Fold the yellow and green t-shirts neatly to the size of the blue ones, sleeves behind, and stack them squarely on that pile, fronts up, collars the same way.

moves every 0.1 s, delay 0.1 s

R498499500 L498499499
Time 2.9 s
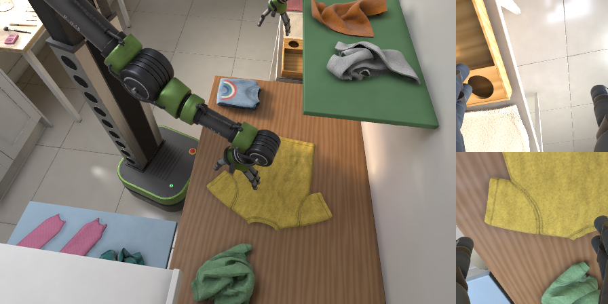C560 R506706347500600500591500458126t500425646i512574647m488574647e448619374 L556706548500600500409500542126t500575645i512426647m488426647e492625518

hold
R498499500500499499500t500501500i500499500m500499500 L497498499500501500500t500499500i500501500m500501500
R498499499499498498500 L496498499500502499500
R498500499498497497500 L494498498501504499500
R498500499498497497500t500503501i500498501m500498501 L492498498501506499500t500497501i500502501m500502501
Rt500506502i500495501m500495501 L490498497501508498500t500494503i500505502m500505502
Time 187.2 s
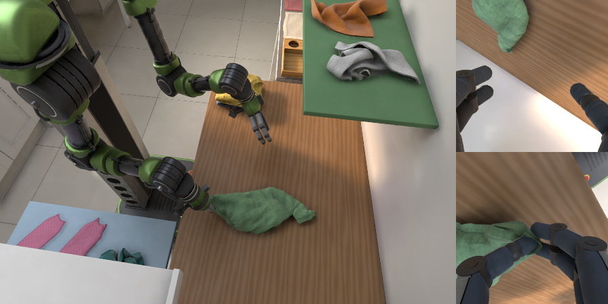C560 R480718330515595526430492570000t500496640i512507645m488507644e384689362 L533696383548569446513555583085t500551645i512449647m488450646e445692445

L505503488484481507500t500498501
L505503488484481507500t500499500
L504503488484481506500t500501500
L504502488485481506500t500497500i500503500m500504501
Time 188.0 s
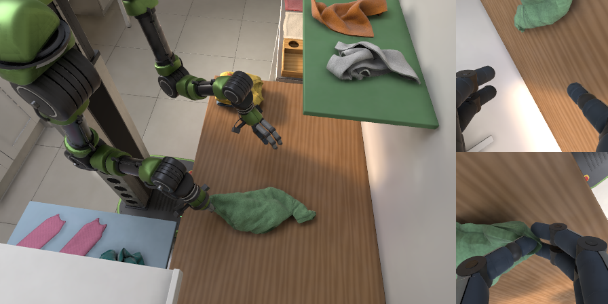C560 R480718330515595526429492570000t500496640i512507645m488507644e384689362 L536698375562560448473577557077t500548646i512453647m488454646e448691443

L502502488488483508500t500500499i500501500m500501500
L502501488488484509500
L502501487488484511500t500499500i500501500m500501500
L501501487487484513500t500499500
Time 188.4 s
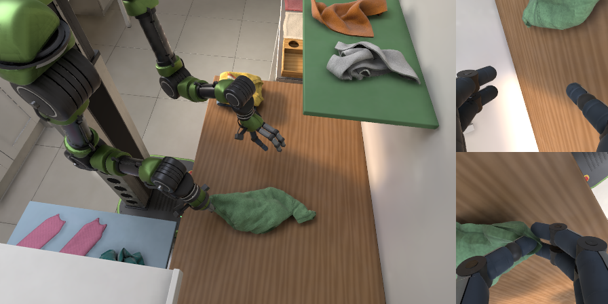C560 R480718330515595526429492570000t500496640i512507645m488507644e384689362 L537698371566559453456581540075t500547645i512454647m488455647e449690441

L501501487487485514500
L502501487486485515500t500499500i500501500
L501501487486485515500
L501500487485485516500t500496500i500503500m500503500
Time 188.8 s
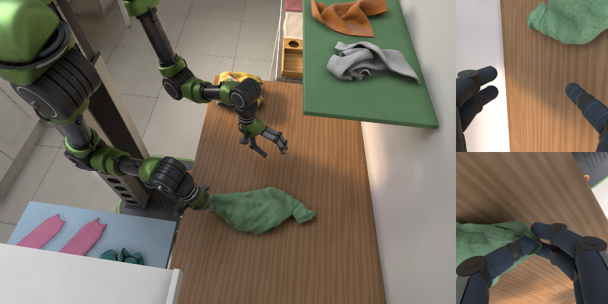C560 R480718330515595526429492570000t500496640i512507645m488507644e384689362 L538699367564562455439577519074t500546645i512455647m488455647e453689438

L500500487485485516500t500498500m500502500
L500501487485485516500t500496500i500503500m500503500
L500500486486486516500t500499500
L499501485486486515500
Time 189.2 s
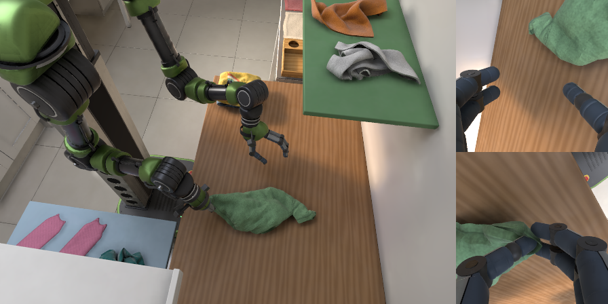C560 R480718330515595526429492570000t500496640i512507645m488507644e384689362 L538700362560566456425566496068t500542645i512458647m488458647e456687436

L498501485487485514500t500499500
L497502484487485513500i500501500m500501500
L497501483488484513500
L496501482489484513500i500502500m500501500
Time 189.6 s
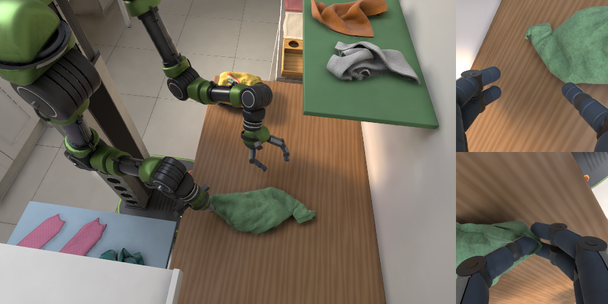C560 R480718330515595526429492570000t500496640i512507645m488507644e384689362 L538700357557569456418551474066t500542645i512458647m488459647e458686435

L495501481490483514500i500501500
L494502479491483515500t500496500i500503500m500503500
L493502477492483515500t500499500i500501500m500501500
L493502476493482516500t500496500i500503500m500503500
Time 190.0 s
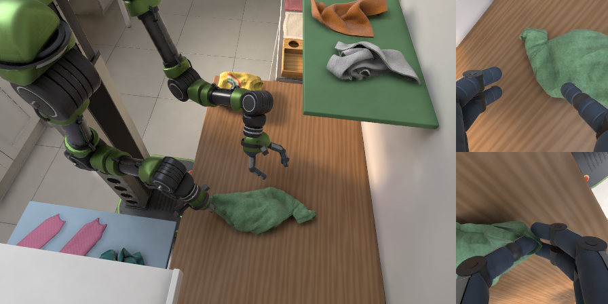C560 R480718330515595526429492570000t500496640i512507645m488507644e384689362 L537701350554573459418534454063t500540645i512460647m488460647e459686433

L492502475494482516500t500499500i500501500m500501500
L491503473495481516500t500501500
L490503473495481516500t500501500i500501500m500501500
L490503471496481515500
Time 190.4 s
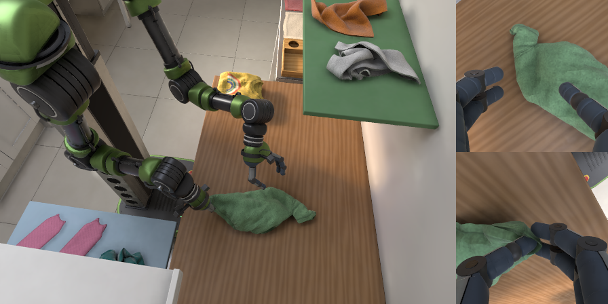C560 R480718330515595526429492570000t500496640i512507645m488507644e384689362 L534702342548580465425517436061t500539645i512461647m488461647e460684429

L489503471497480514500t500499500
L489503470498480512500i500501500m500501500
L489504471498481511500
L489505471499482510500t500496500i500503500m500503500
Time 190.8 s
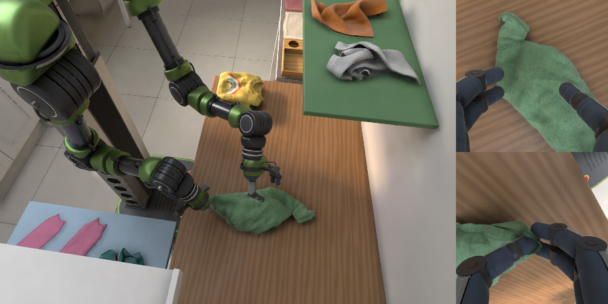C560 R480718330515595526429492570000t500496640i512507645m488507644e384689362 L531704333542586472440504420060t500539645i512462647m488462647e462681423

L489506472499482509500t500498500i500502500m500502500
L489506473499483508500t500496500i500503500m500503500
L489506474499484508500t500499500i500501500m500501500
L490505475500486508500t500501500
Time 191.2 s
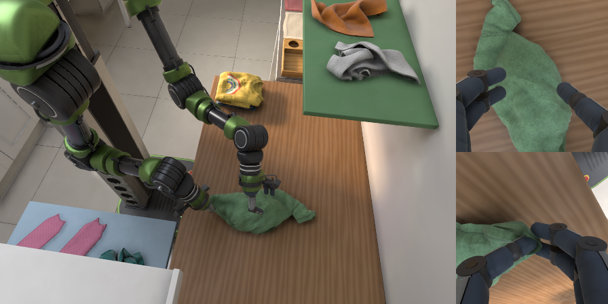C560 R480718330515595526429492570000t500496640i512507645m488507644e384689362 L528706324538590480456498410054t500535645i512464647m488464647e462678417

L490505477500487507500t500501500
L491505479500488506500
L492505481500489505500
L493504484500491505500
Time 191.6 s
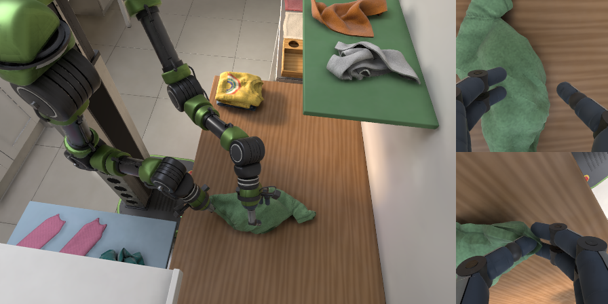C560 R480718330515595526429492570000t500496640i512507645m488507644e384689362 L525708316533593485470496405055t500536645i512465647m488465647e462674411

L493503486500492504500t500499500i500501500m500501500
L495502489500494503500
L495502491500495502500
L497501494500496502500
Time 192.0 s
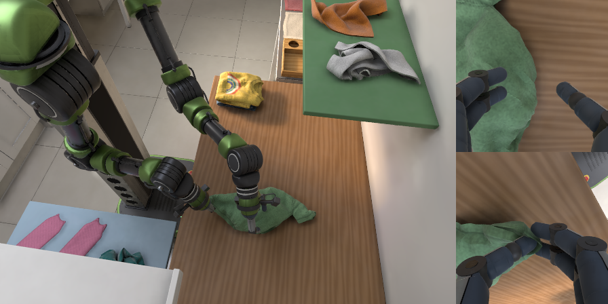C560 R480718330515595526429492570000t500496640i512507645m488507644e384689362 L523710312530595489479495402053t500536645i512465647m488465647e463671407

L497501496
hold
hold
L499499501
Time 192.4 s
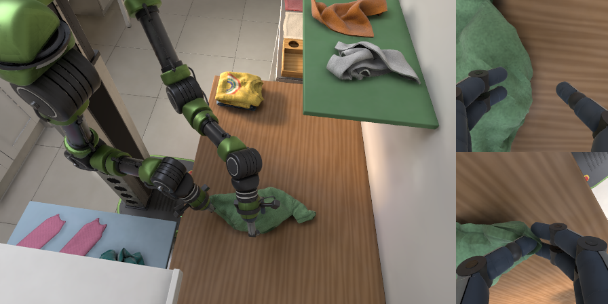C560 R480718330515595526429492570000t500496640i512507645m488507644e384689362 L522710310529595489482495402053t500535645i512465647m488465647e463670405

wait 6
L499500502501500500500
L498501501502499499500i500501500
L495504501503498499500t500496499i500503499m500503499
L493507500505497498500t500498500i500502500m500503500
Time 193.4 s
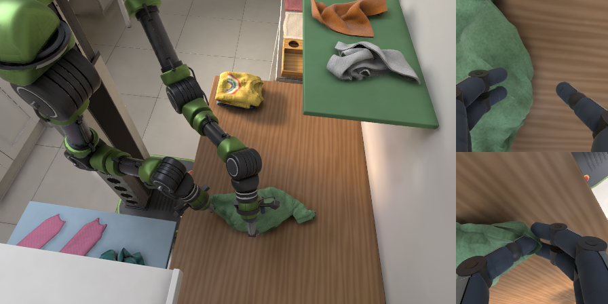C560 R480718330515595526429492570000t500496640i512507645m488507644e384689362 L522711310529595491482496402053t500535645i512466647m488465647e463670405

L491510500507497497500t500496500i500504500m500504500
L489513499509496497500t500499500i500502500m500502500
L488515499510496497500t500496500i500503500m500503500
L489515499510496497500t500499500m500502500
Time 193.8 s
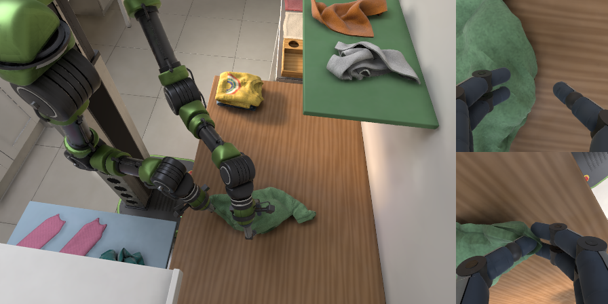C560 R480718330515595526429492570000t500496640i512507645m488507644e384689362 L520714310532595500486504401046t500532645i512469647m488469646e461669403

L489516499509496497500t500497500i500503500m500503500
L490516500508496497500t500499500i500502500
L492515500506497497500t500497500i500502500m500502500
L493515500505498497500t500499500
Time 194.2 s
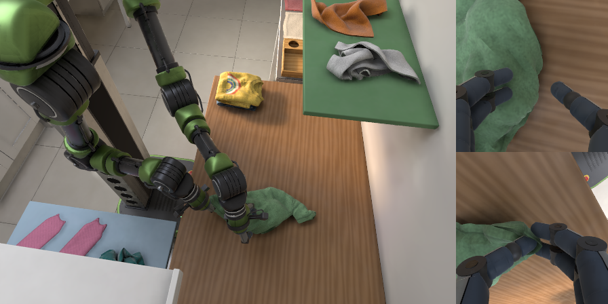C560 R480718330515595526429492570000t500496640i512507645m488507644e384689362 L517720310534593511491515402041t500529645i512472647m488472646e460666398

L495515500504498498500t500497500i500503500m500502500
L496516500503499499500t500500501i500501500m500501500
L497516501
L498516502t500501500
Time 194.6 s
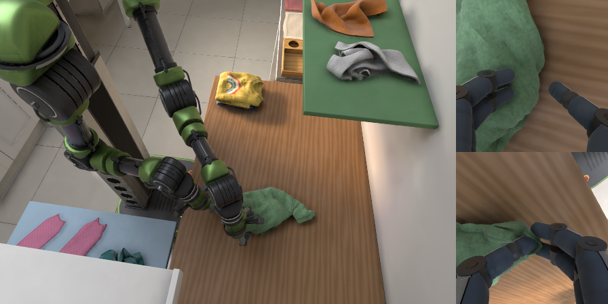C560 R480718330515595526429492570000t500496640i512507645m488507644e384689362 L515725309536592516493519402037t500528646i512473646m488473646e459664396

L499516501
L499515501
L499515501
L499514501
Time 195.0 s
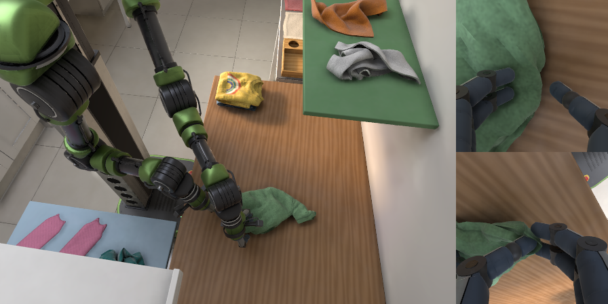C560 R480718330515595526429492570000t500496640i512507645m488507644e384689362 L515730309536592516493520402038t500528645i512473646m488473646e459663395

L499513501
L499511501
L499508501
L500505501
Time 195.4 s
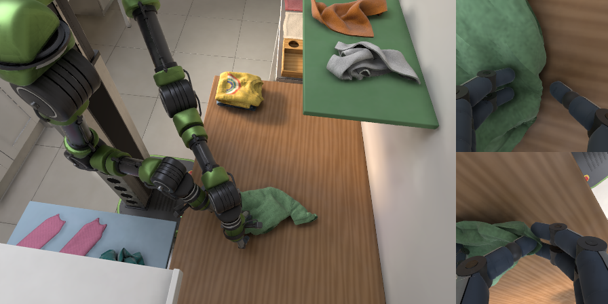C560 R480718330515595526429492570000t500496640i512507645m488507644e384689362 L515735309536592516493520402038t500528645i512473646m488473646e459662394

hold
hold
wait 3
L499499502
L499499503t500495499i500504499m500504499
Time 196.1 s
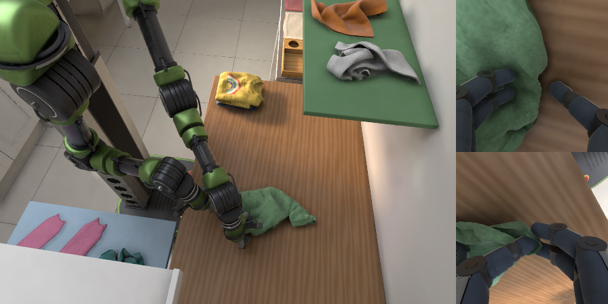C560 R480718330515595526429492570000t500496640i512507645m488507644e384689362 L515736309536592516493520402038t500528645i512473646m488473646e460661394

Lt500497500i500503500m500503500
L499499504t500496500i500504500m500504500
L500499504t500496501i500504501m500504501
L500499504t500496500i500504500
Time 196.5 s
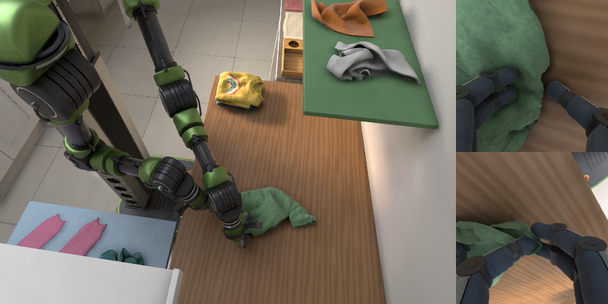C560 R480718330515595526429492570000t500496640i512507645m488507644e384689362 L515736310536592516493520402032t500525645i512476646m488476646e459662394

L500499503t500495500i500505500m500504500
L499499503t500495500i500505500m500505500
L499499504t500495500i500505500m500505500
Lt500495500i500505500m500505500
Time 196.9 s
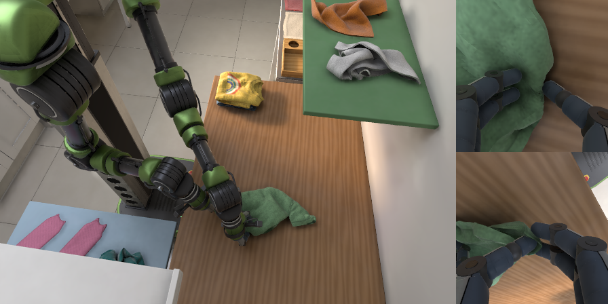C560 R480718330515595526429492570000t500496640i512507645m488507644e384689362 L515736311536592516493520402022t500519645i512481647m488480647e459663395

L500499504t500495500i500505500m500505500
L500499504t500495500i500505500m500505500
L500499504t500495500i500505500m500505500
Lt500495500i500505500m500505500
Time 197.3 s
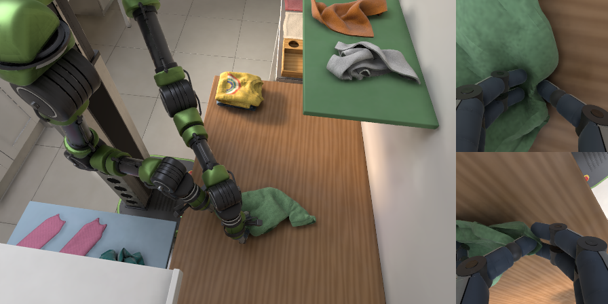C560 R480718330515595526429492570000t500496640i512507645m488507644e384689362 L515736312536592516493520402010t500513645i512487647m488486647e459664396

Lt500495500i500505500m500505500
L499499502t500495500i500506500m500506500
Lt500495500i500506500m500506500
Lt500494499i500507499m500507499
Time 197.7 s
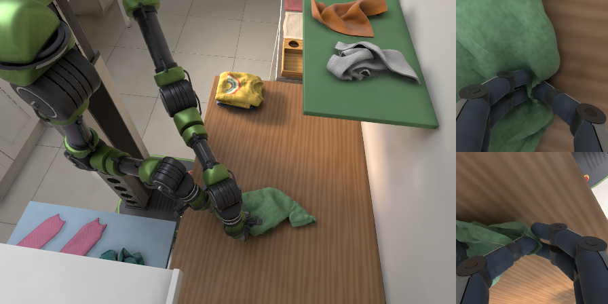C560 R480718330515595526429492570000t500496640i512507645m488507644e384689362 L515736312536592516493520402001t500508646i512491647m488490647e459665397

Lt500493499i500508499m500508499
Lt500498499m500508499
Lt500488494i500511495m500511495
Lt500478488i500519490m500518491
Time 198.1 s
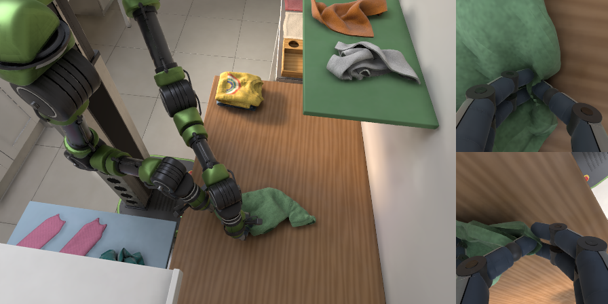C560 R480718330515595526429492570000t500496640i512507645m488507644e384689362 L515735312536592516493520402000t500508647i512494649m488493649e459665397

Lt500471483i500523487m500522487
hold
Lt500473484m500521489
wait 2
L500499501499500500500
L501497501497500500500
L502494502494501501500
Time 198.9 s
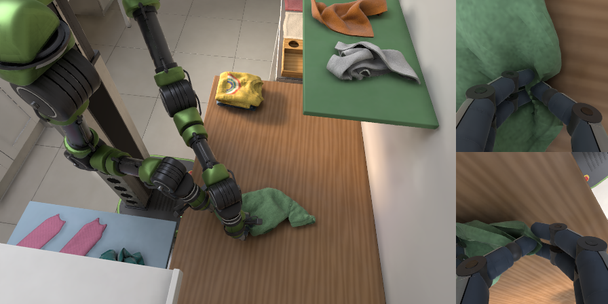C560 R480718330515595526429492570000t500496640i512507645m488507644e384689362 L515735312536592516493520402000t500506646i512494648m488495647e459665397

L504490503491502502500
L506486504489502503500
L508482505488502504500
L508480506489502504500
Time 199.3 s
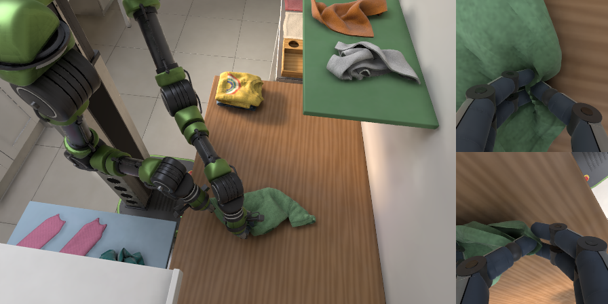C560 R480718330515595526429492570000t500496640i512507645m488507644e384689362 L517733313534594508491511401000t500506646i512494648m488496647e459669402

L508479508490502503500
L509478509492501502500
L509478510494500502500
L510477512495499502500
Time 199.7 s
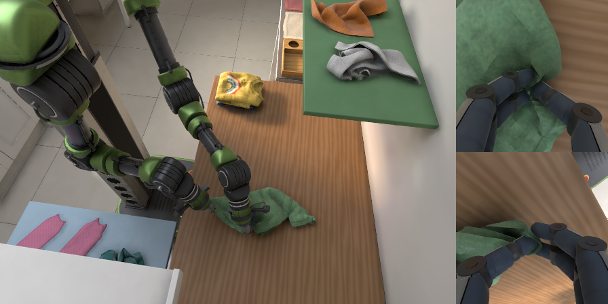C560 R480718330515595526429492570000t500496640i512507645m488507644e384689362 L519727314531595496489500401000t500506646i512494648m488496647e459673408

L511477514496498502500
L512476516497497502500
L513475518497496502500
L513474520498495503500
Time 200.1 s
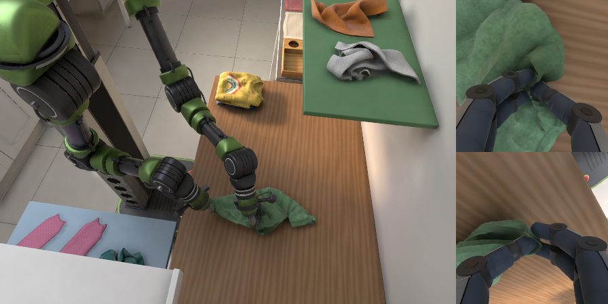C560 R480718330515595526429492570000t500496640i512507645m488507644e384689362 L523720318529595492491494401000t500506646i512494648m488496647e460675411

L514474522498494503500
L513475522498494503500
L513477522499494502500
L510481518499495502500
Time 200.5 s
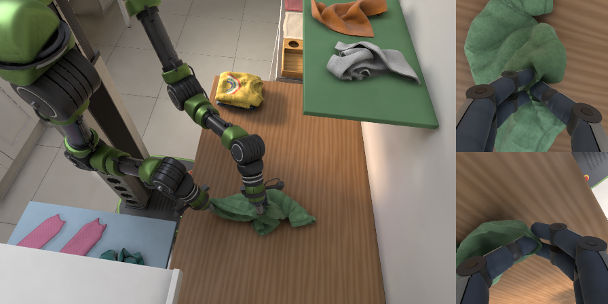C560 R480718330515595526429492570000t500496640i512507645m488507644e384689362 L528712324526596491497492400000t500506646i512494648m488496647e462676414

L507486513
L504491508500498501500
hold
hold
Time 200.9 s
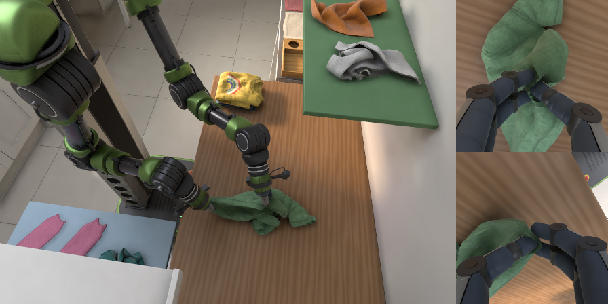C560 R480718330515595526429492570000t500496640i512507645m488507644e384689362 L530707329525597491501491400000t500506646i512494648m488496647e463677416

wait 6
L499499502
R500499501 L499498503500499500500
R500498501 L500496506
R501496502499499500500 L501493508499498501500
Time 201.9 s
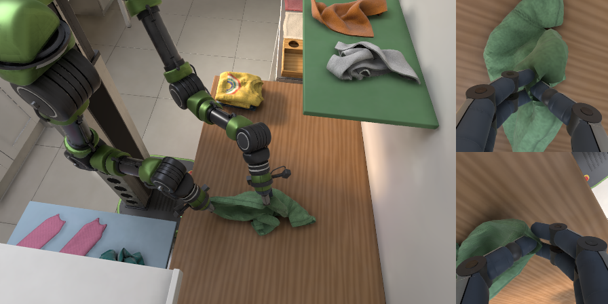C560 R480718330515595526429492570000t500496640i512507645m488507644e384689362 L531706329525597492502491400000t500506646i512494648m488496647e463676416

R501495502 L501491512499497501500
R501493502498498499500 L501489514499497502500
R502492502497498499500 L501487518499496502500
R502491503497497499500 L500485520498495503500
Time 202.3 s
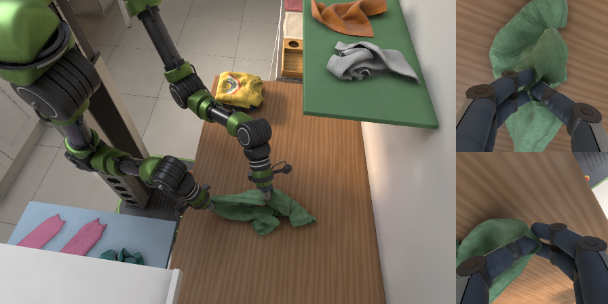C560 R481717330514596525429492570000t500496640i512507645m488507644e385689361 L531704332524597492505490401000t500506646i512494648m488496647e463677417

R502491503497497500500 L499483523498495503500
R502490503497497500500 L499482525498494504500
R502490503496497500500 L498483527499494504500
R502489504496497500500 L497485527499493504500
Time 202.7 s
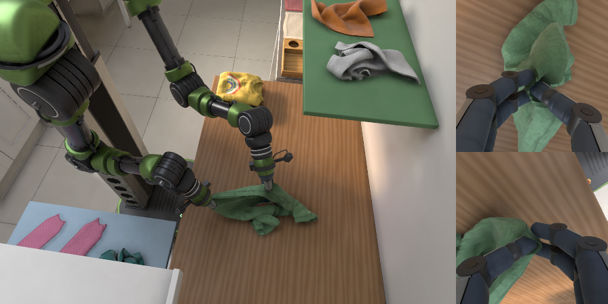C560 R482714330514596523426495568000t500496640i512507645m488507644e385689360 L531699339521597491510489401000t500506646i512494648m488496647e463679420

R502490504497497500500 L496487527499493503500
R501490504497497500500 L495489527499493503500
R501491504497496500500 L493492526500494503500
R501491504497496500500 L492495526500494503500
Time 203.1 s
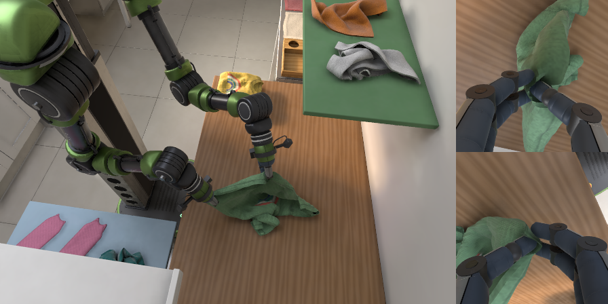C560 R482711331513597519424498565000t500496640i512507645m488507644e386690358 L530695347518598491518488402000t500506646i512494648m488496647e463681424

R501492504497496500500 L491496526500493503500
R501492504497496500500 L490498526500493503500
R500493504497496500500 L488498527500493503500
R499493504497497501500 L486499527500493503500
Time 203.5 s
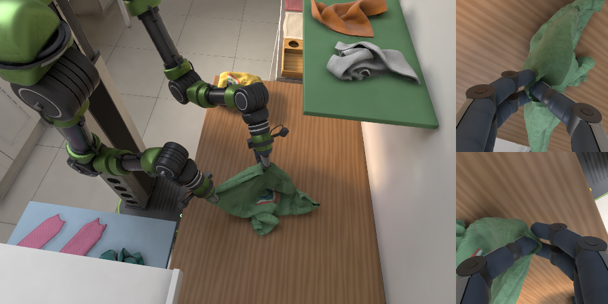C560 R483709332513598517421500562000t500496640i512507645m488507644e387690357 L528694355515599492526488404000t500506646i512494648m488496647e460683428

R498493504497496501500 L484499528501493503500
R498493505497496501500 L482500528501493503500
R498493505497496501500 L481499527501493503500
R498493505497496501500 L480500527501493503500
